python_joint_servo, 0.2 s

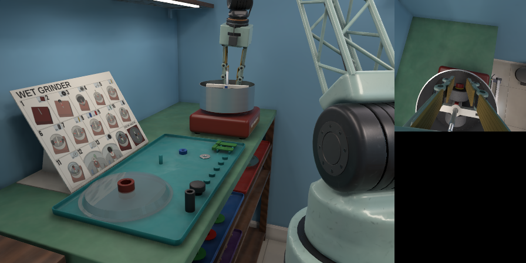R joints 60 35 87 1 47 -153, 479 -778 195, 10 -16 -98, -99 -5 -10, 39. Torso joints 22. Base. Camera 118 536 408, 35 -88 -31, -93 -37 0
arm.servo_j([1.052, 0.613, 1.513, 0.015, 0.824, -2.677])
arm.gripper.move(0.039)
torso.move(0.022)
base.move(0.000, 0.000, 0.000)

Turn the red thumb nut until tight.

arm.servo_j([1.064, 0.607, 1.533, 0.058, 0.795, -2.715])
